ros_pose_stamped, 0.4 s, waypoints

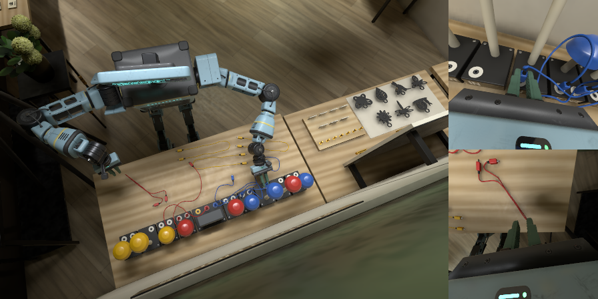R 420 -302 1002, 18 6 -98, 30 -95 -1, 16. L 629 442 866, 86 11 -51, 12 -99 0, 13. Base. Camera 848 85 2208, -33 13 -94, 24 97 5
right_pose: {position: {x: 0.4201, y: -0.3015, z: 1.0025}, orientation: {x: -0.984, y: -0.149, z: -0.092, w: 0.017}}
right_gripper: {position: 0.0158}
left_pose: {position: {x: 0.6295, y: 0.4417, z: 0.8662}, orientation: {x: -0.866, y: -0.053, z: -0.496, w: 0.031}}
left_gripper: {position: 0.0128}
base: {forward: 0.0000, left: 0.0000, turn_left: 0.000}

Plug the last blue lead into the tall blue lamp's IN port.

right_pose: {position: {x: 0.4201, y: -0.3016, z: 1.0025}, orientation: {x: -0.984, y: -0.149, z: -0.092, w: 0.017}}
left_pose: {position: {x: 0.6281, y: 0.4417, z: 0.8548}, orientation: {x: -0.869, y: -0.056, z: -0.490, w: 0.034}}
left_gripper: {position: 0.0000}
base: {forward: 0.0000, left: -0.0001, turn_left: 0.000}
